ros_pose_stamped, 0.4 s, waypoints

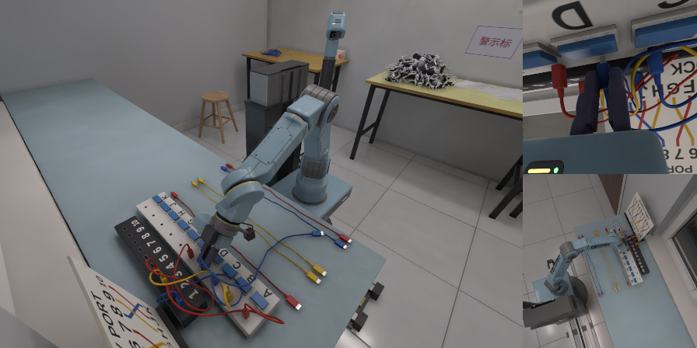R 169 -637 52, 0 -63 -78, 100 0 -1, 11. Base. Camera 478 -782 555, -55 58 -60, 72 70 2
pose: {position: {x: 0.1688, y: -0.6373, z: 0.0524}, orientation: {x: 0.665, y: 0.668, z: -0.238, w: 0.234}}
gripper: {position: 0.0108}
base: {forward: 0.0000, left: 0.0000, turn_left: 0.000}

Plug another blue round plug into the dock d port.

pose: {position: {x: 0.1688, y: -0.6362, z: 0.0387}, orientation: {x: 0.668, y: 0.670, z: -0.231, w: 0.227}}
gripper: {position: 0.0050}
base: {forward: -0.0007, left: 0.0001, turn_left: 0.000}
